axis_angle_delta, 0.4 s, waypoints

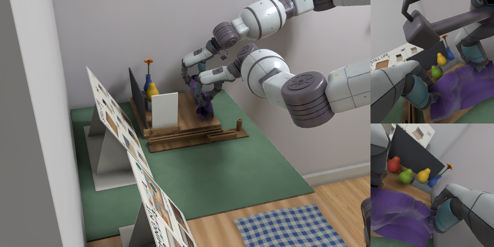R 818 -457 95, 7 -17 -98, 100 4 6, 0, tips 25 49 150, 30 67 153, 7 58 153. L 759 -292 99, 24 -12 -96, -95 -22 -21, 0, tips 23 -46 151, 29 -65 153, 6 -56 153. Base. Camera 705 1078 807, 8 -85 -51, -100 -10 1

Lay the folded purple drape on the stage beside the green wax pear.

right position: 2.7 1.0 -2.4; rotation: -0.96 -0.21 -0.20 0.4; thumb: 0.0 2.0 -0.8; index: -0.1 -1.4 -0.6; middle: 0.0 -0.8 -0.4
left position: 2.8 0.9 -2.3; rotation: -0.77 -0.62 -0.12 0.2; thumb: 0.2 -2.4 -1.0; index: -0.1 1.7 -0.7; middle: 0.1 0.5 -0.3
base: 0.0 0.0 0.0
